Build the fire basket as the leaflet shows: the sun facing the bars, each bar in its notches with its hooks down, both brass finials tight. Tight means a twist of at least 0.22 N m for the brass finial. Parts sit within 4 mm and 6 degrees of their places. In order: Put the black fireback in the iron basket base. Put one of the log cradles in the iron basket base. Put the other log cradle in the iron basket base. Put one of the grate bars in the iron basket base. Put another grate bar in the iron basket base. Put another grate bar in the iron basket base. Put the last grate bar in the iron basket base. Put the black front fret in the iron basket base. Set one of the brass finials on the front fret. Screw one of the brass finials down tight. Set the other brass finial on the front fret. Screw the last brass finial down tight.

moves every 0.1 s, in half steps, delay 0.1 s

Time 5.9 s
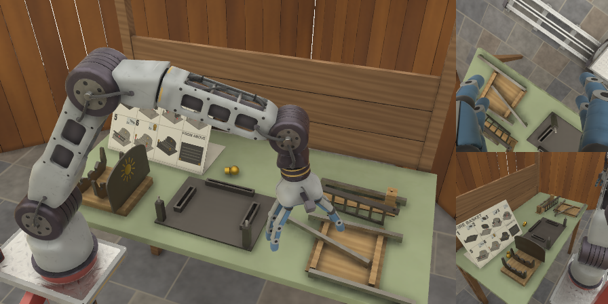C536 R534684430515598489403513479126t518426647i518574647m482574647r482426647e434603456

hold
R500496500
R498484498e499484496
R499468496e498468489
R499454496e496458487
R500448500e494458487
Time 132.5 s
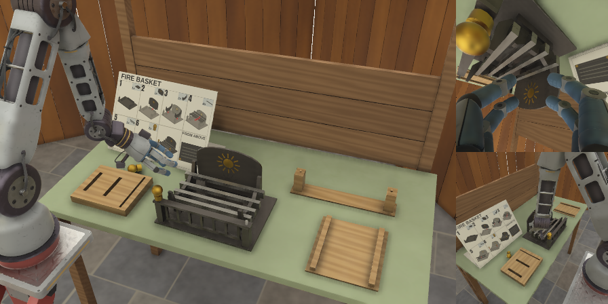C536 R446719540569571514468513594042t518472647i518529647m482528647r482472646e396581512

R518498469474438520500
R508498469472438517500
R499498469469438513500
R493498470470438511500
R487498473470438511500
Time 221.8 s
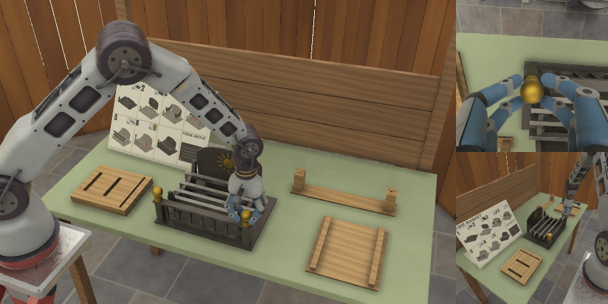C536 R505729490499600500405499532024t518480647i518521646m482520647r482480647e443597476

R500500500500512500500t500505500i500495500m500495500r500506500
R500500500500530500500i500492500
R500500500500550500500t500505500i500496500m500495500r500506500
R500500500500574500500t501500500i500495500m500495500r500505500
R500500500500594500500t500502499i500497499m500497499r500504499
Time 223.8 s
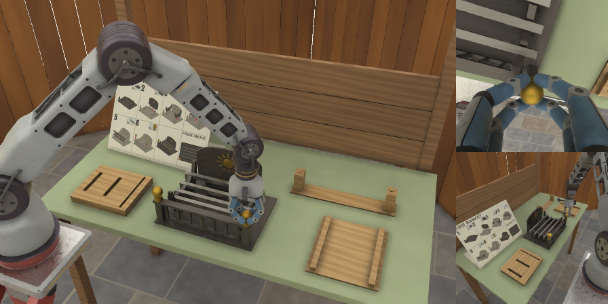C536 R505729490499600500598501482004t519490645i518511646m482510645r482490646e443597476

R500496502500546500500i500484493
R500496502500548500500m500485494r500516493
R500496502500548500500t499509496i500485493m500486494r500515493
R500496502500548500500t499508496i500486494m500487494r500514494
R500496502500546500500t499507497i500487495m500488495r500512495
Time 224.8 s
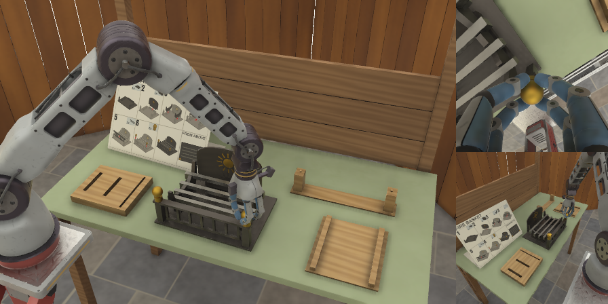C536 R505729490499600500549500413005t520490646i518511646m482510646r482490646e443597476

R500498502500546500500t499504498i500492497m500493497r500508497
R500498502500546500500i500493498m500494498r500506498
R500498502500548500500t499503499i500494498m500495498r500505498
R500498502500548500500
R500498502500546500500t499503499
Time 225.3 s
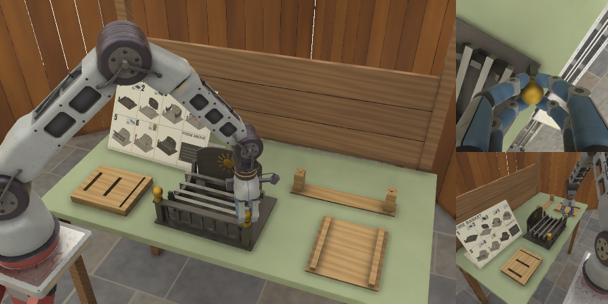C536 R505729490499600500507500400006t519490646i518512647m482511646r482490647e443597476

R500498502500546500500i500494498r500504498
R500498502500548500500t499502499i500495498m500496498
R500498502500548500500m500496499
R500498502500546500500i500496499
R500498502500534500500t499504498i500494498m500494498r500505498
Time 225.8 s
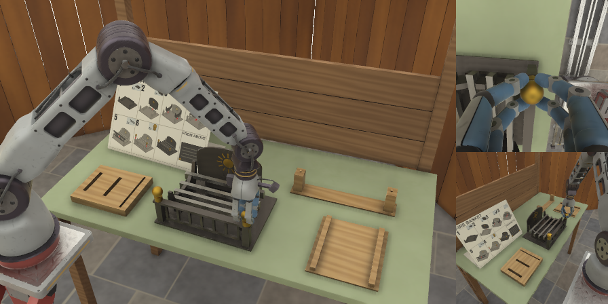C536 R505729490499600500465499406007t519489647i518512646m482512646r482490646e443597476

R500498502500524500500t499505498i500493497m500493497r500506497
R500498500500518500500r500504498
R500496500500516500500i500492497m500492497r500505498
R500500500500494500500t500506498i500492497
hold
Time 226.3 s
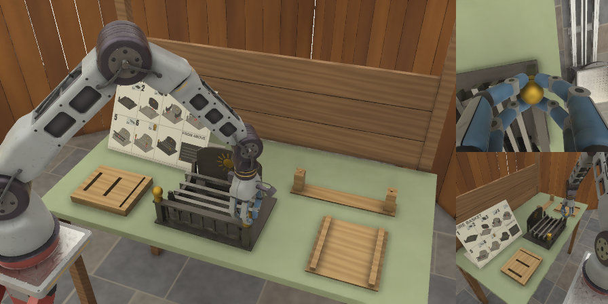C536 R505729490499600499445499417008t519488647i518512646m482511646r482492646e443597476

R500500500500496500500
hold
hold
R500500500500514500500t499505498m500494498
R500500500500526500500i500493497m500495498r500505498
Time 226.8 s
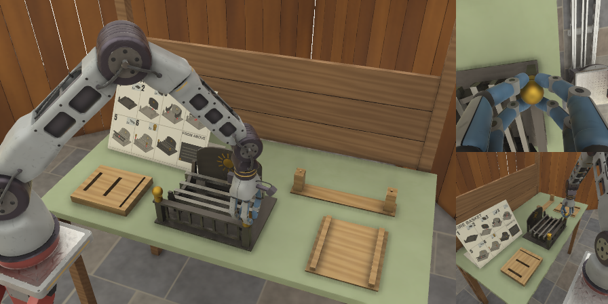C536 R505729490500600499448499414007t519489646i518512646m482511646r482491646e443597476

R500500500500530500500t499504498r500504498
R500500500500530500500i500494498m500495498r500503499
R500498500500520500500r500502499
Rt499507497i500493497m500493497r500504498
Rt500509497i500491497m500491497r500506498
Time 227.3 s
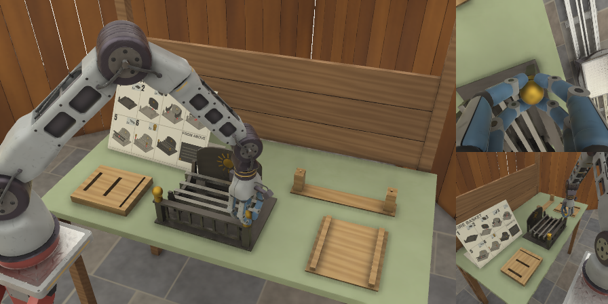C536 R505729490500600499432499427007t519488647i518511646m482511646r482492646e443597476

hold
Rr500506497
Rt499507498i500492497m500492497r500505498
Rt499503499i500494498m500494498r500504498
Rt499502499i500496498m500496498r500503498
Rt499502499i500497499m500497499r500502499
Rt499502499i500498499m500498499r500501499
Rt499501499m500498499
Rr500500499
R500496500500508500500t499501500i500499500m500499500
R500496500500518500500
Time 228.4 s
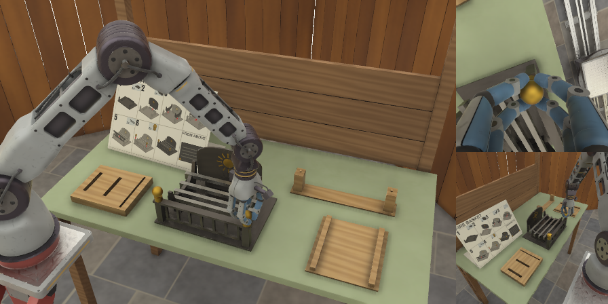C536 R505730490500600499432499427006t519489646i518511646m482511646r482492646e443597476

R500496500500520500500t499503499i500496498m500496498r500503499
Ri500496498m500496498r500501499
R500498500t499503499i500497499m500497499r500501500
hold
Ri500498499m500498499
R500498500500508500500m500498499r500499500
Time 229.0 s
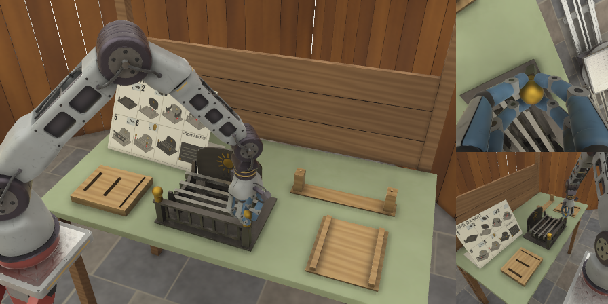C536 R505729490500600499425499434007t519488647i518511647m482511647r482491646e443597476

R500498500500520500500t499502499
R500498500500522500500
R500496500500514500500i500498499r500499500
Rt500504499i500497499r500501500
Rt500506498i500495498m500497499r500502499
